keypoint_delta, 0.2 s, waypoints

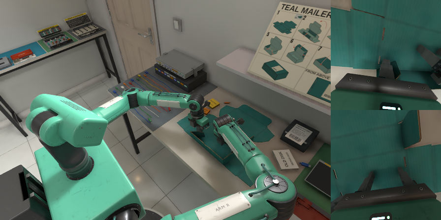R 229 880 624, 20 97 14, 59 0 -81, 70. L 102 868 707, 10 99 -14, 59 -17 -79, 0. Base. Camera 895, -7 69 72, 99 10 0

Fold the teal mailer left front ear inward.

R500508501502502497501500497 L495501479508496490502500497 B500500500
